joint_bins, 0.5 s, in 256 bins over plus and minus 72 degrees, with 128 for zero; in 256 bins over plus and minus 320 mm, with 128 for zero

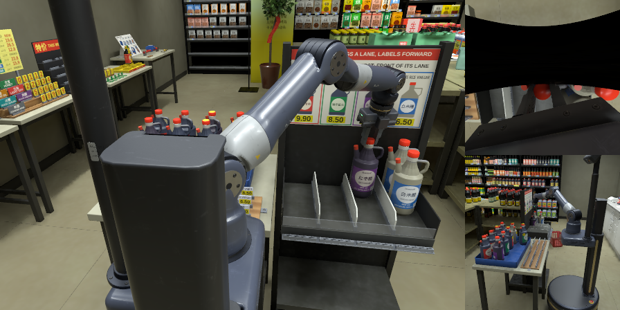R joints 45 63 37 11 74 -62, 558 -435 214, 20 5 -98, 26 -97 0, 29. Torso joints 575. Base. Camera -478 -140 642, 89 16 -44, 16 -99 -2

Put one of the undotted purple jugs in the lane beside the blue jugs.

128 128 129 128 127 128 121 128 128 128 128
